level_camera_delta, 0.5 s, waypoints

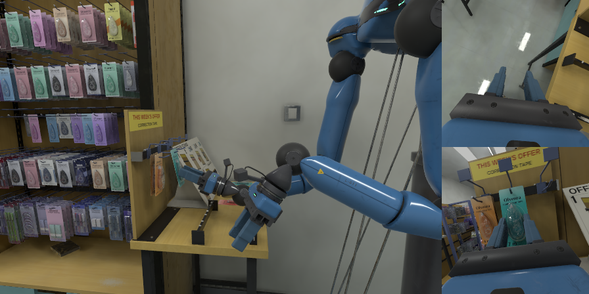R -134 209 844, -92 -37 14, 15 1 99, 36. L 34 292 524, -57 82 -5, -9 0 100, 40. Base. Camera 410, 0 14 99, 100 2 0

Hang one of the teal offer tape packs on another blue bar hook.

R474502504502500509464 B500500500
